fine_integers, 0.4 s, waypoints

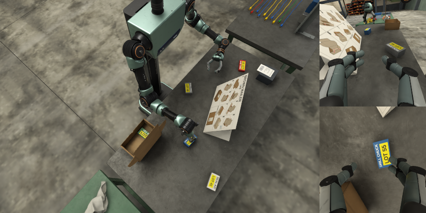R 531 -324 917, 1 10 -100, 96 -29 -1, 74, tips 0 -46 145, 12 44 146, -12 45 146. L 392 215 926, 21 -94 -27, -97 -17 -15, 40, tips 0 29 146, 12 -27 147, -12 -28 147. Base. Camera 634 -643 2093, -30 28 -91, 78 63 -6
53107,-32415,91715,-24686,-18254,-1066,7382,0,-4620,14545,1152,4437,14640,-1151,4508,14630,39189,21491,92637,15085,-14183,13044,3952,0,2896,14555,1151,-2713,14661,-1152,-2818,14671,0,0,0

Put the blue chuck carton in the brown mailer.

56289,-33401,90175,-23259,-21039,-2,7453,0,-4608,14537,1151,4418,14641,-1152,4531,14630,39167,21516,92640,15070,-14179,13054,3928,0,2910,14554,1152,-2711,14646,-1151,-2797,14671,3,0,0
